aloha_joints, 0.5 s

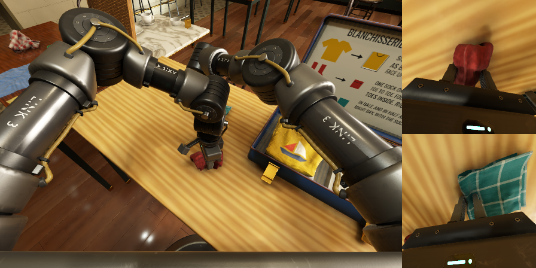R joints 94 -14 -131 40 -63 33 -82, 642 -25 14, 0 0 -100, 80 -60 0, 19. L joints 100 -7 -115 100 -63 5 122, 430 -23 14, 0 0 -100, 96 28 0, 45. Torso joints 647. Base. Head 0 52. Camera 124 0 556, 62 0 -79, 0 -100 0
[1.738, -0.115, -2.004, 1.738, -1.101, 0.095, 2.126, 0.41, 1.640, -0.248, -2.283, 0.701, -1.102, 0.582, -1.437, 0.17, 0.647, 0.000, 0.000, 0.000, 0.001, 0.909]

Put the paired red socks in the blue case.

[1.730, -0.114, -2.008, 1.731, -1.096, 0.092, 2.117, 0.25, 1.628, -0.257, -2.308, 0.668, -1.095, 0.604, -1.448, 0.10, 0.647, 0.000, 0.000, 0.000, 0.002, 0.909]
